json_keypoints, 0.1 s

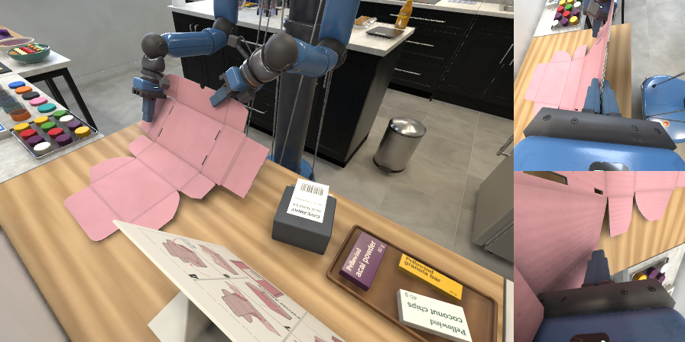R 540 -200 861, 42 2 -91, 91 4 42, 0. L 463 69 981, 24 -72 -65, -93 3 -37, 7. Base. Camera 890 534 1293, -59 -44 -68, -62 79 2
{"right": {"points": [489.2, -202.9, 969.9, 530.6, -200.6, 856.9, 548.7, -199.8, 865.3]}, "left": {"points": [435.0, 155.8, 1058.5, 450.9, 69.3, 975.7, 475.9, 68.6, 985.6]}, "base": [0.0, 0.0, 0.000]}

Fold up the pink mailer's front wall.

{"right": {"points": [488.5, -202.6, 968.4, 530.0, -200.3, 855.4, 548.1, -199.5, 863.8]}, "left": {"points": [457.5, 155.7, 1067.4, 471.7, 69.3, 984.8, 490.9, 69.3, 990.5]}, "base": [0.1, 0.1, 0.000]}
